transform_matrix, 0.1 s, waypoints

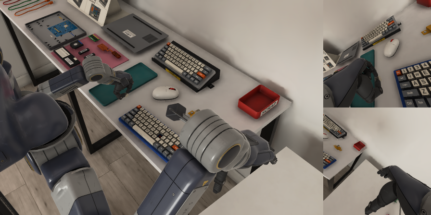R 334 -489 366, 0 0 -100, 100 0 0, 96, tips 15 -12 123, 21 106 124, 4 106 125, -13 107 122, -28 104 102. L 480 137 61, 0 1 -100, -96 -29 0, 4, tips 18 -33 106, 18 -59 108, 6 -45 63, -10 -42 56, -22 -42 51. Base. Camera -2 -676 920, 44 55 -71, 74 -67 -5
right matrix: 0.000 1.000 -0.002 0.334 1.000 0.000 0.002 -0.489 0.002 -0.002 -1.000 0.366; gripper: 0.096; thumb: 0.015 -0.012 0.123; index: 0.021 0.106 0.124; middle: 0.004 0.106 0.125; ring: -0.013 0.107 0.122; little: -0.028 0.104 0.102
left matrix: 0.286 -0.958 0.000 0.480 -0.958 -0.286 0.005 0.137 -0.005 -0.001 -1.000 0.061; gripper: 0.004; thumb: 0.018 -0.033 0.106; index: 0.018 -0.059 0.108; middle: 0.006 -0.045 0.063; ring: -0.010 -0.042 0.056; little: -0.022 -0.042 0.051
base: 0.000 0.000 0.000

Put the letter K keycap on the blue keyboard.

right matrix: 0.000 1.000 -0.001 0.334 1.000 0.000 0.001 -0.489 0.001 -0.001 -1.000 0.366
left matrix: -0.331 -0.944 -0.001 0.472 -0.944 0.331 -0.001 0.060 0.001 0.001 -1.000 0.061; gripper: 0.000; thumb: 0.018 -0.038 0.103; index: 0.019 -0.052 0.105; ring: -0.010 -0.043 0.056
base: 0.000 -0.001 0.000
